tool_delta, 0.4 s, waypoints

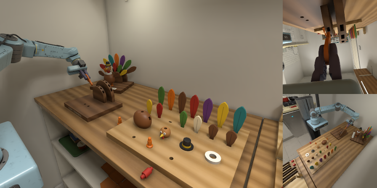R -307 233 832, 59 59 -55, 68 0 73, 6. Base. Camera 363, -1 38 93, 100 1 0

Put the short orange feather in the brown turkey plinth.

R501500505500500500495 B500500500
